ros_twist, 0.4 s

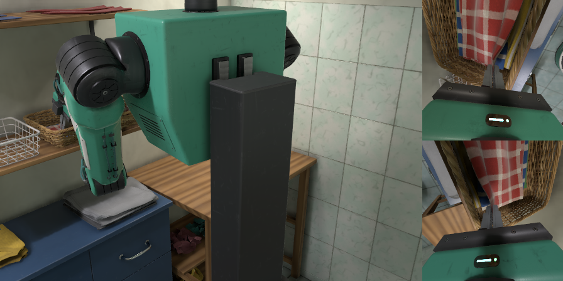R 726 -141 404, 45 8 -89, 88 14 46, 3. L 681 137 402, 45 7 -89, -88 -15 -45, 3. Base. Camera -685 542 894, 73 -56 -38, -61 -79 0

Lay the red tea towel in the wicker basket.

right_twist: {linear: {x: 0.002, y: 0.002, z: 0.004}, angular: {x: 0.00, y: 0.05, z: 0.00}}
right_gripper: {position: 0.023}
left_twist: {linear: {x: 0.000, y: 0.000, z: 0.001}, angular: {x: 0.00, y: 0.07, z: 0.00}}
left_gripper: {position: 0.023}
cmd_vel: {linear: {x: 0.000, y: 0.000}, angular: {z: 0.000}}
